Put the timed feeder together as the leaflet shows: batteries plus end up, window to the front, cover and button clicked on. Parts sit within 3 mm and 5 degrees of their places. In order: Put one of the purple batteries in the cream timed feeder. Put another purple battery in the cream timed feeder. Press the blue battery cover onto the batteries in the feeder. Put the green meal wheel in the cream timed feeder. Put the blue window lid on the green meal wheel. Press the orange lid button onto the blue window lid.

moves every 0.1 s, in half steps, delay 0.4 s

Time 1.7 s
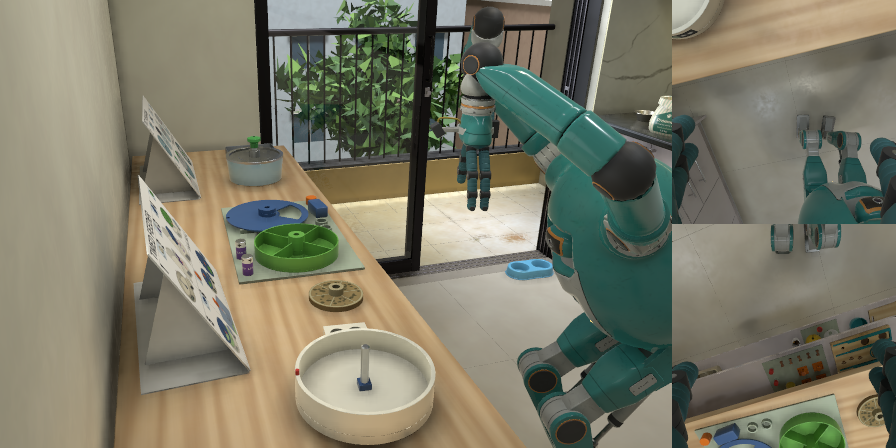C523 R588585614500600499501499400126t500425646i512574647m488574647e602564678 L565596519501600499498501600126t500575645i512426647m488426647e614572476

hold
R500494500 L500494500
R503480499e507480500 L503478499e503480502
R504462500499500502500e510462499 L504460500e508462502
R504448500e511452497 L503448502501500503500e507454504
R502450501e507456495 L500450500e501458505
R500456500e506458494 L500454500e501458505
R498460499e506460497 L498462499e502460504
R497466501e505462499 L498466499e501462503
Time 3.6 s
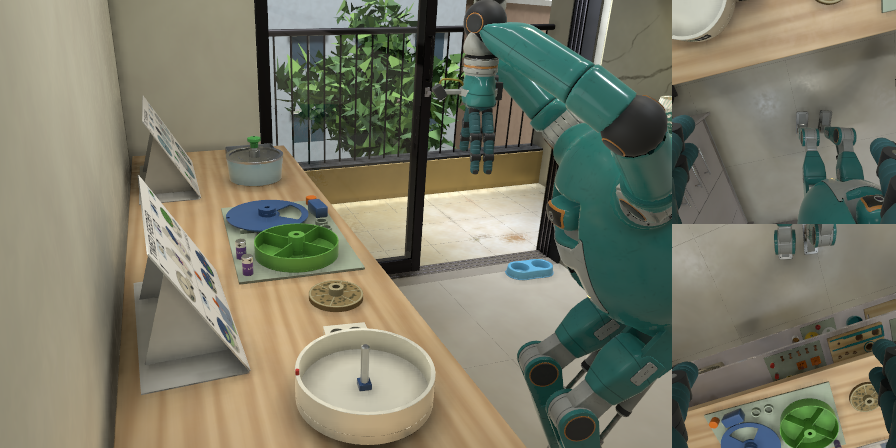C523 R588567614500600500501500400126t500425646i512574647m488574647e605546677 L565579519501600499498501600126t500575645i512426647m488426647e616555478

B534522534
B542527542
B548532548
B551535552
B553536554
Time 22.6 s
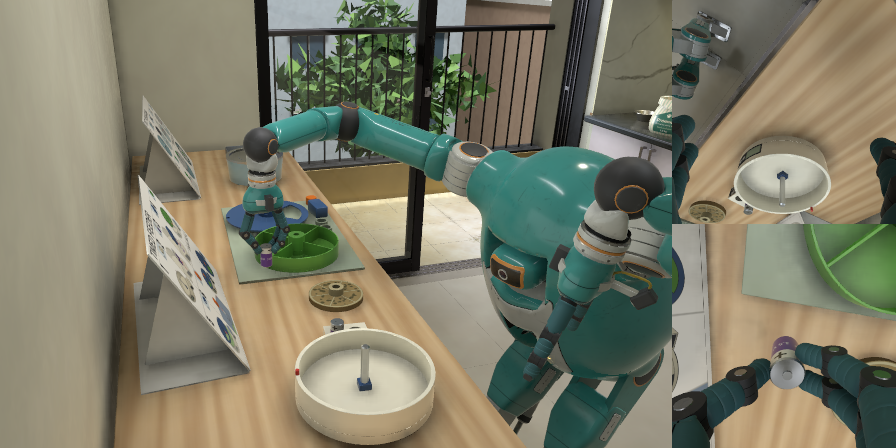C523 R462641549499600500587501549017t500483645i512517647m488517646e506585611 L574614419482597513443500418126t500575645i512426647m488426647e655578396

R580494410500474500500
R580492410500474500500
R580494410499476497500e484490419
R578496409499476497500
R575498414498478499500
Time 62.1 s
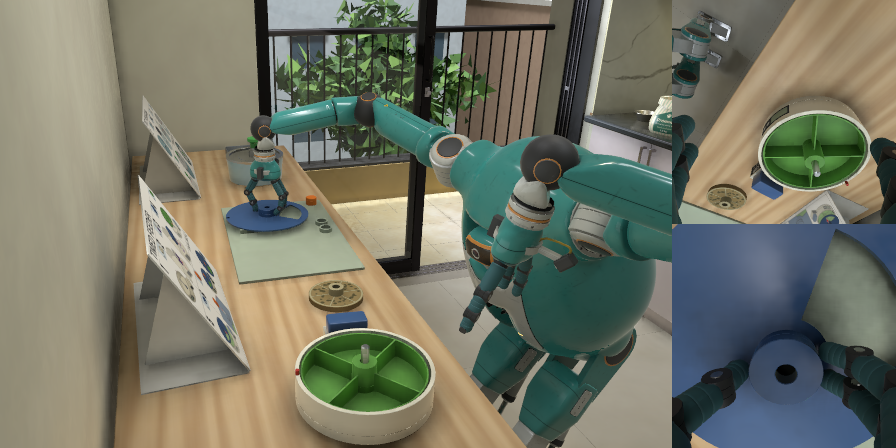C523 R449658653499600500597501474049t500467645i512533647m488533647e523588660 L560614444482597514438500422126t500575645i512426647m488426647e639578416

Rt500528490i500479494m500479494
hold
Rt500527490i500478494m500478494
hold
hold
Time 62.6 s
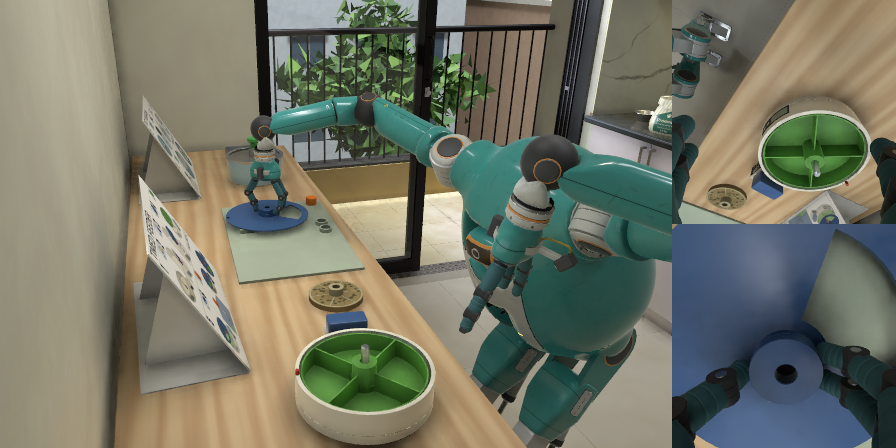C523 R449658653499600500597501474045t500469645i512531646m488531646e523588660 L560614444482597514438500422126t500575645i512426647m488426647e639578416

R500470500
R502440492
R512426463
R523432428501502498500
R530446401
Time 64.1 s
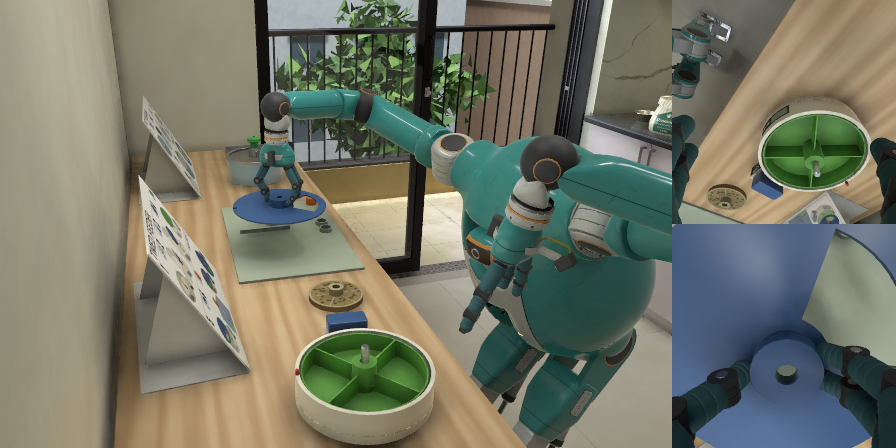C523 R464632605500600500595500470044t500470645i512531646m488531646e519585656 L560614444483597514438500422126t500575645i512426647m488426647e639578416

hold
R500498500
R500500500
hold
B501505502
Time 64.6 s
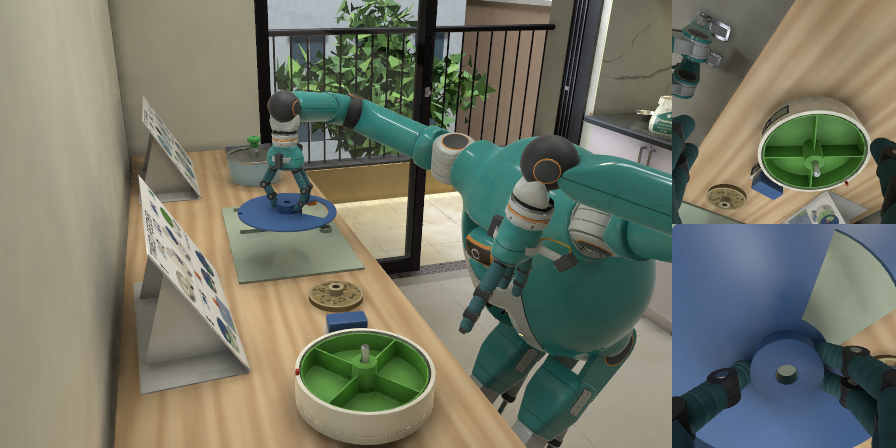C523 R470628586499600501595501469044t500470645i512531646m488531646e510586647 L560614444482597514438500422126t500575645i512426647m488426647e639578416

B502513506
B503521511
B504526514
B504529515
B504529515
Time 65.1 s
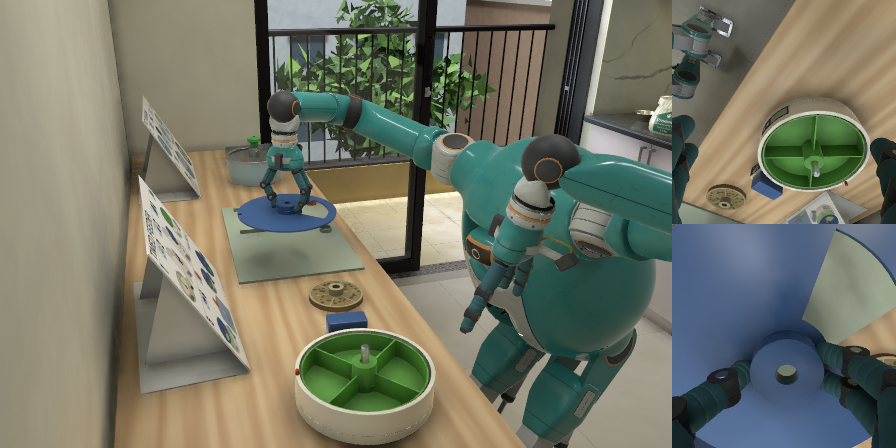C523 R470629585500600500595500469044t500470645i512531646m488531646e510586646 L560614443482597514438500422126t500575645i512426647m488426647e639578415

B503526513
B503520510
B502512506
hold
hold
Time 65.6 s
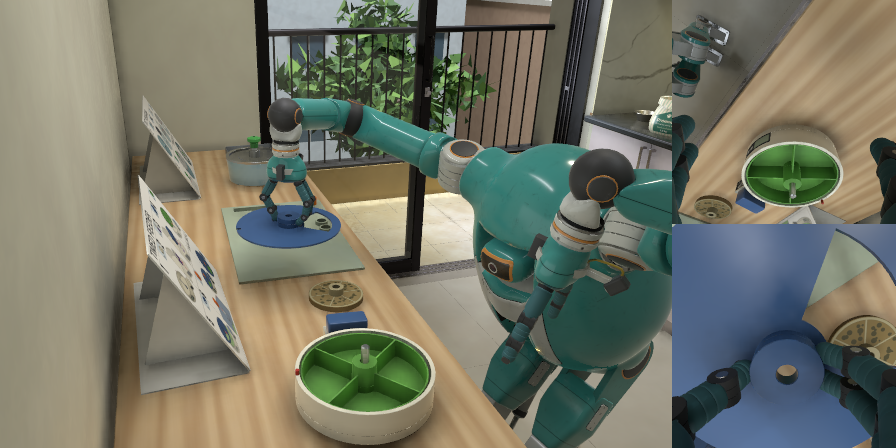C523 R473629562500600500597500474044t500470645i512531646m488531646e509586628 L570614426482597513442500418126t500575645i512426647m488426647e650578404

hold
hold
hold
hold
hold
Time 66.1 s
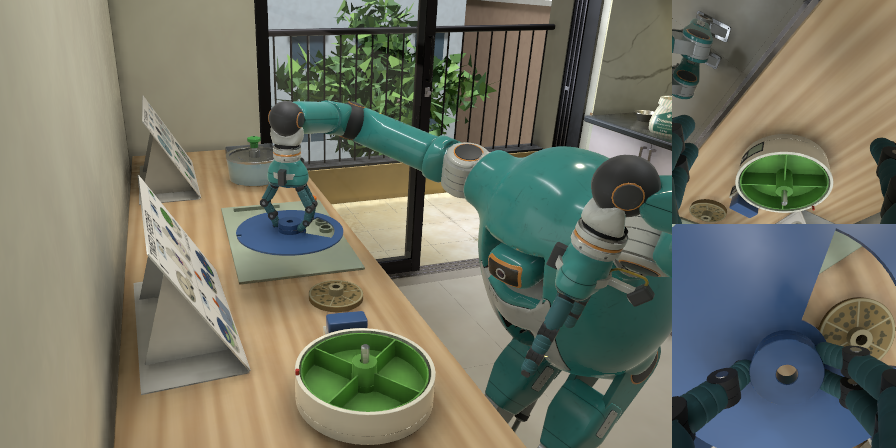C523 R474629556500600500597500476044t500470645i512531646m488531646e509586620 L573614421481597513443500418126t500575645i512426647m488426647e655578399

R510500476
R522502446
R533502415500502500500
R539504398
R544504389500502500500e460506414
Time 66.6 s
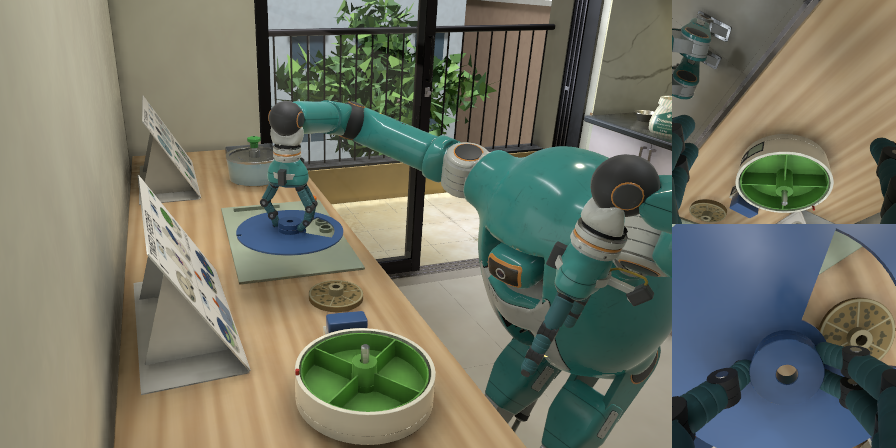C523 R474629556500600500597500475044t500470645i512531646m488531646e509586620 L573614421481597513443500418126t500575645i512426647m488426647e655578399

R544504389500504500500e464506410
R545502387e470502404
R544506389498504499500
R542504388
R544506389500504500500
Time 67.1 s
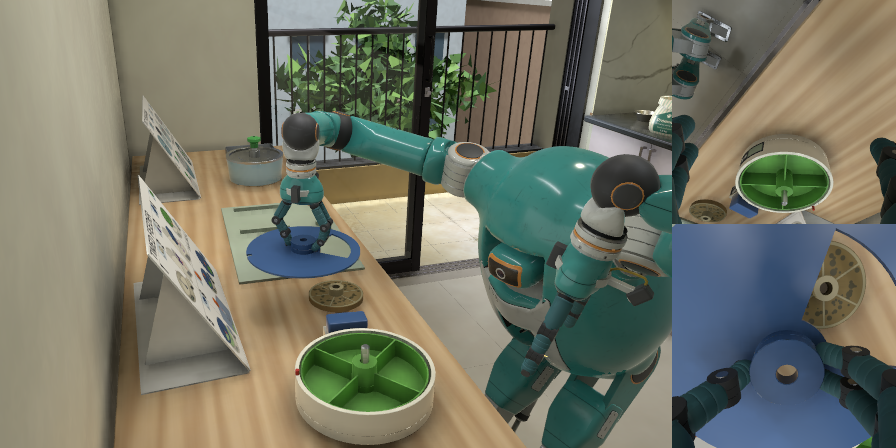C523 R485630527499600500596501473044t500470645i512531646m488531646e499589599 L574614421482597513443500418126t500575645i512426647m488426647e655578399

R545502387
R545504387498502499500e509496389
R544504389498504499500e517492394
R544504389
R544504389499502502500
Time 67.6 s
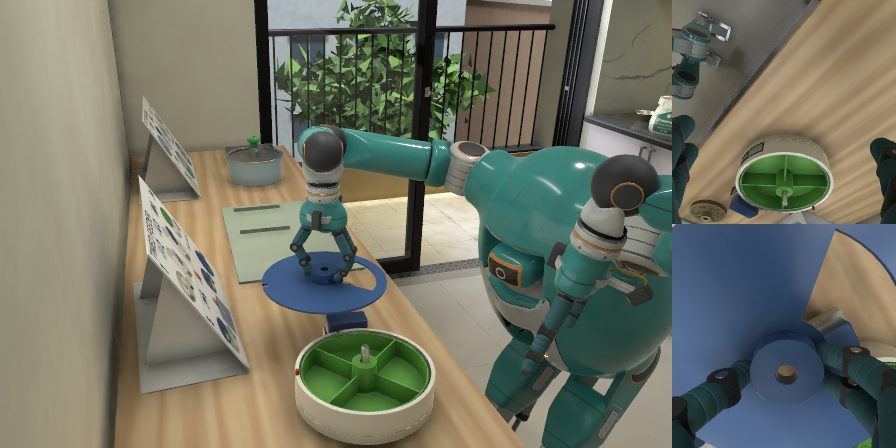C523 R496631500500600501596500470044t500470645i512531646m488531646e495590576 L573614421482597513443500418126t500575645i512426647m488426647e655578399

R542504392499502502500
R534506409497502501500
R525506433
R513504466
hold
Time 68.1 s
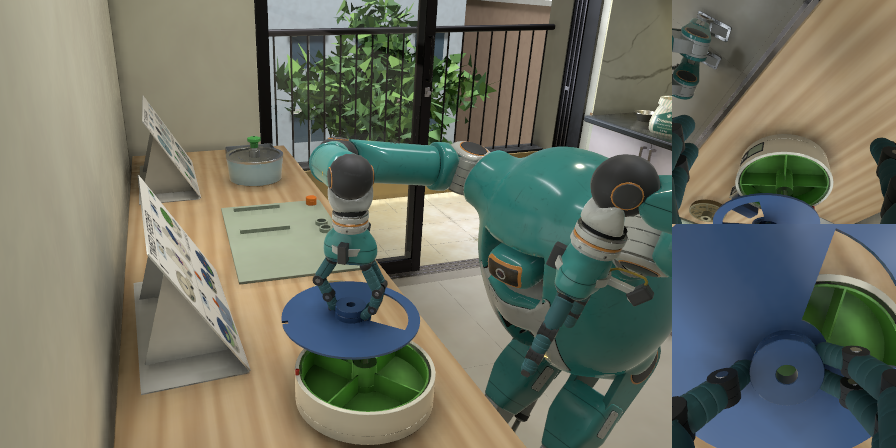C523 R507632470500600501595500468044t500470645i512531646m488531646e501589545 L574614421481597513443500418126t500575645i512426647m488426647e654578399

hold
hold
R500500500
R500504500500502500500
R500508500
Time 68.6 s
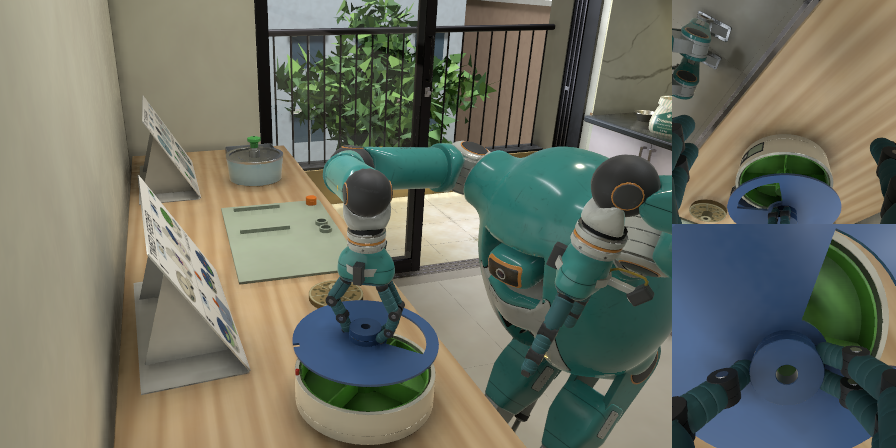C523 R512634458500600500595500467044t500470645i512531646m488531646e508590531 L574614421481597513443500418126t500575645i512426647m488426647e654578399

R500510500
R500510500
R500510500e499500502
R500512500e499498502
R500510500
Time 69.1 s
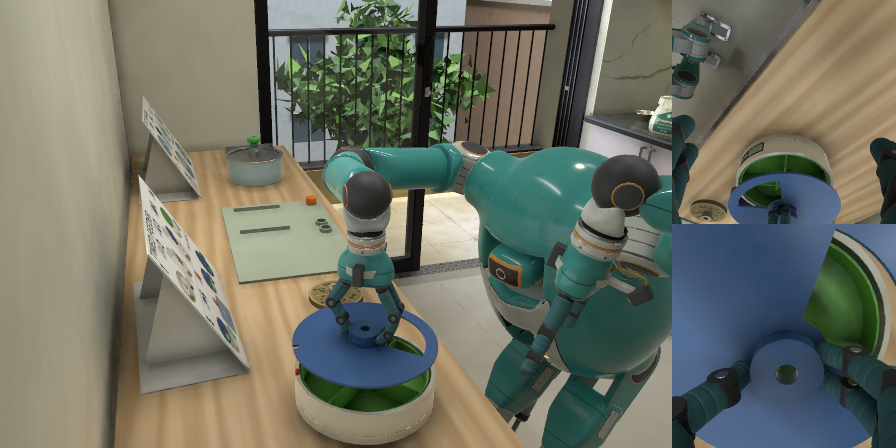C523 R512635458500600500594500467044t500470645i512531646m488531646e508590531 L574614421481597513443500418126t500575645i512426647m488426647e655578399

R501510503
R500510500
R500512500
R500510500
R500510500
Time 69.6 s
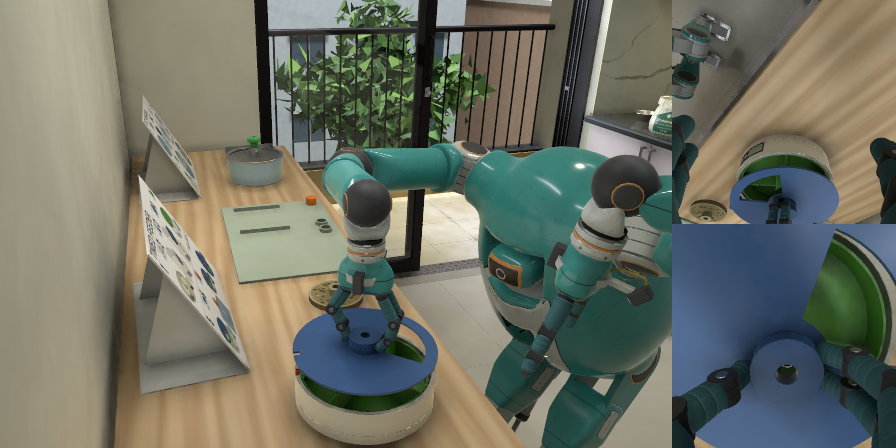C523 R512638458500600500594500467044t500470645i512531646m488531646e507591532 L574614421481597513443500418126t500575645i512426647m488426647e655578399

R500510500
R500510500
R500510500
R500510500
R500510500
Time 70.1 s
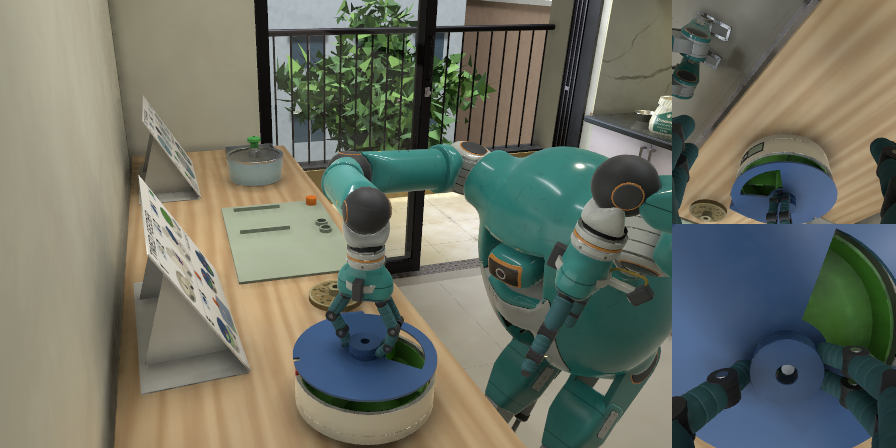C523 R512641458500600500594500467044t500470645i512531646m488531646e507593532 L574614421481597513443500418126t500575645i512426647m488426647e655578399

R500512500
R500512500
R500510500
R500510500
R500510500
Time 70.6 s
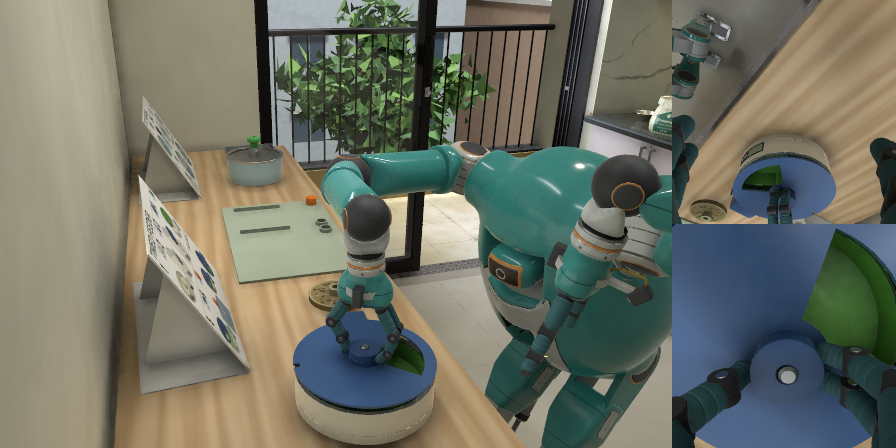C523 R512644458500600500594500467044t500470645i512531646m488531646e507595532 L574614421481597513443500418126t500575645i512426647m488426647e655578399

R500508500
hold
hold
Rt500514497i500489498m500488498
Rt500499500i500499500m500499500
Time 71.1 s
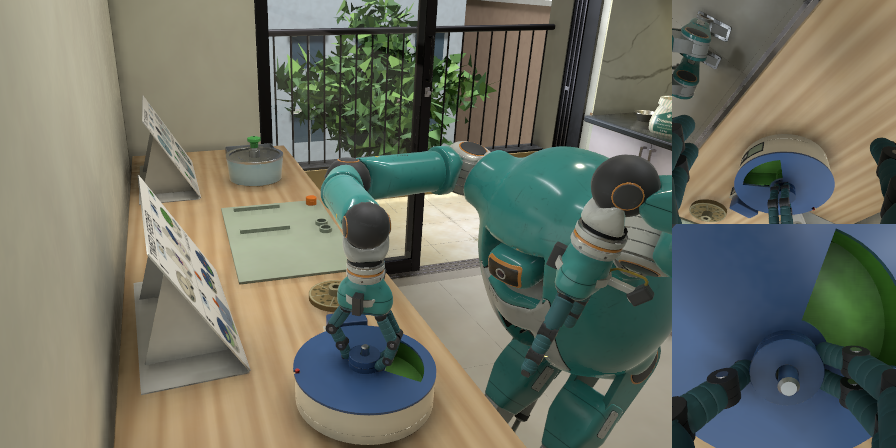C523 R512647458500600500594500467044t500470645i512531646m488531646e506597532 L574614421481597513443500418126t500575645i512426647m488426647e655578399

Rt500499500i500501500m500501500
Rt500498500i500503500m500503500
Rt500497500i500504500m500504500
Rt500494500i500506500m500506500
Rt500494500
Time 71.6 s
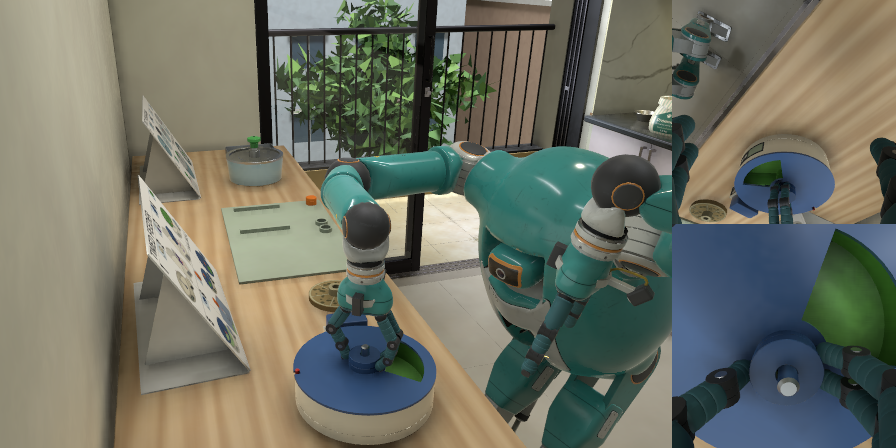C523 R512647458500600499594500467047t500468645i512532646m488532647e506597532 L574614421481597513443500418126t500575645i512426647m488426647e655578399

Ri500503500m500503500
R500500500m500501500
hold
R500486500
R500458500
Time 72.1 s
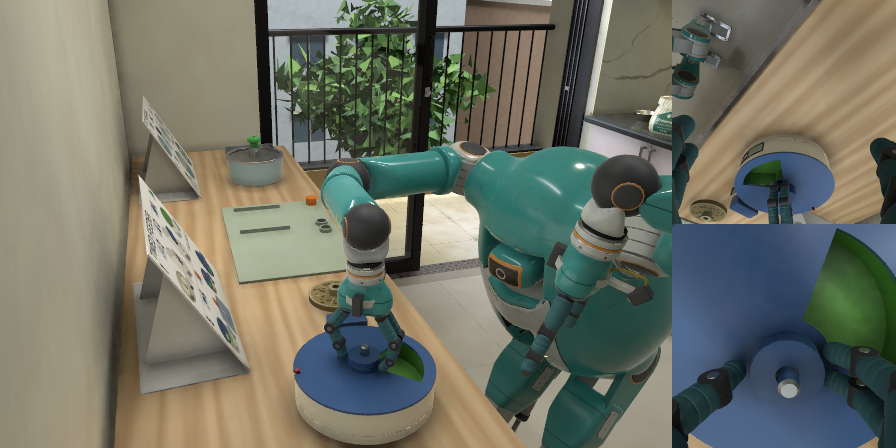C523 R512648458500600500594500467059t500462645i512538646m488538646e506597532 L574614421481597513443500418126t500575645i512426647m488426647e655578399

R497440521500502500500t500505500i500495500m500495500
R493440556500506500500
R485460589500508500500i500495500m500495500e462478582
R482484610500508500500t500504500i500495500m500495500e457492607
R483502620500508500500i500498500m500498500e460502616
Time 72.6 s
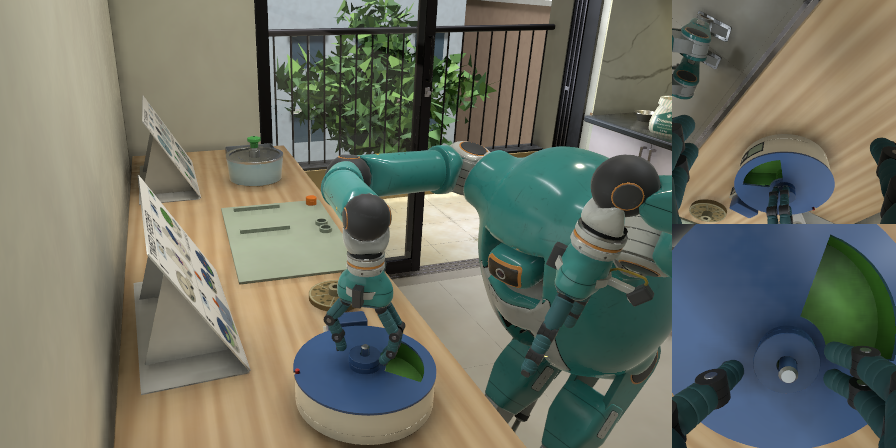C523 R512642458500600500594500467060t500461645i512538646m488538646e507595532 L574614421481597513443500418126t500575645i512426647m488426647e655578399

R484508623501508498500t500511498i500492499m500492499e469506621
R484508623501510498500t500502500i500498500m500498500e480504622
R484508623501510498500t500510498i500491498m500491498
R482506622503510499500t500497501i500502500m500502500
R482508622503510499500i500502501
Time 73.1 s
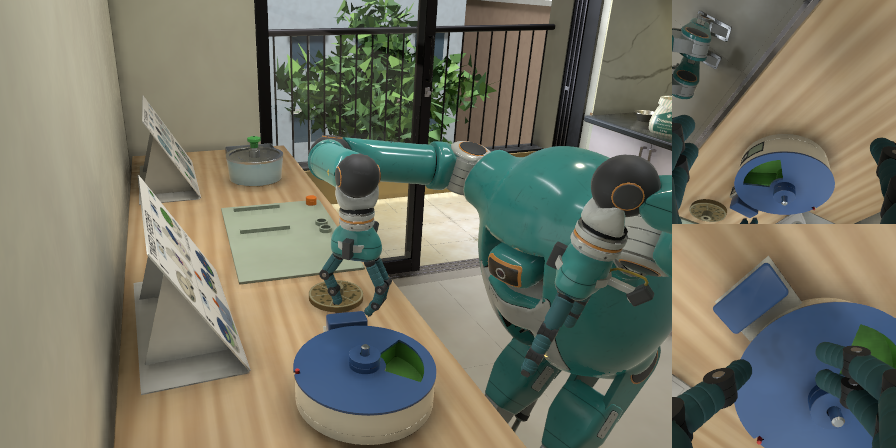C523 R508635485499600499592500460047t500468645i512532646m488532647e497591555 L574614421481597513443500418126t500575645i512426647m488426647e655578399

R482508622501510498500m500504501
R482508622501510498500
R485506621503510499500e549480619
R485506621503510499500
R483506620501512498500
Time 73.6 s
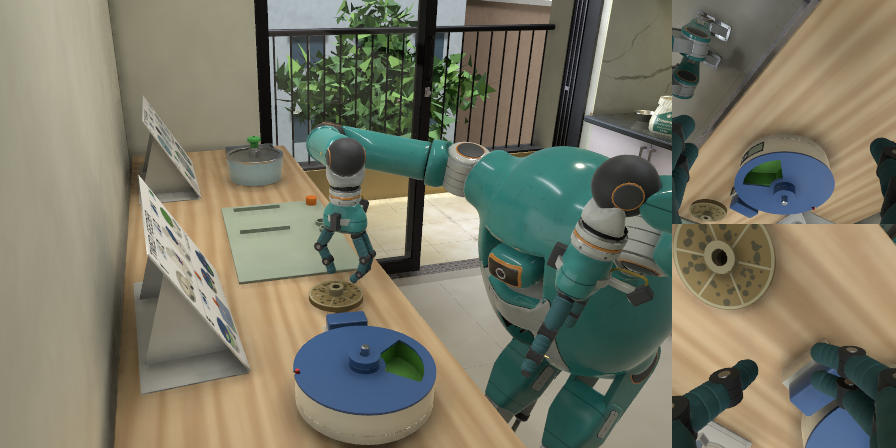C523 R504637518499600499587500451041t500471645i512529646m488529646e496592588 L574614421481597513443500418126t500575645i512426647m488426647e655578399

R483508620501512498500
R483506620501510498500
R482506619502510501500
R483506620502512501500
R483506620500512500500e600464551
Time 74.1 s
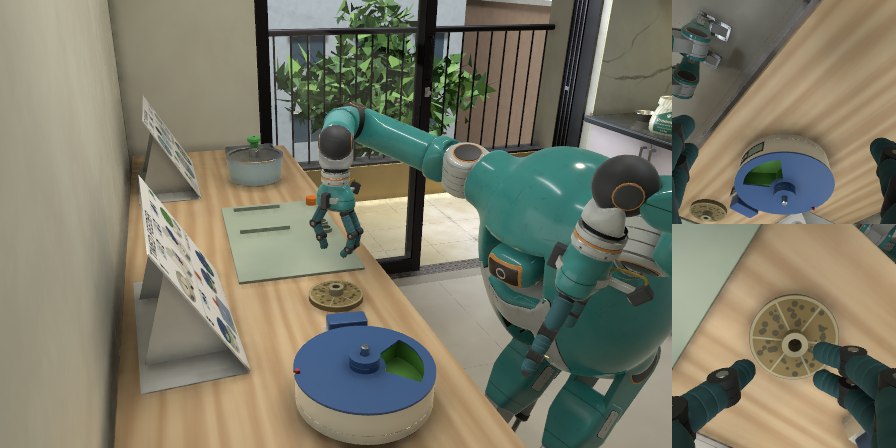C523 R499639551500600499582500443043t500470645i512530647m488530646e510587622 L574614421481597513443500418126t500575645i512426647m488426647e655578399

R483506620500512500500
R482506619500512500500
R483508620503510499500
R482506619502510501500
R481506621502510501500
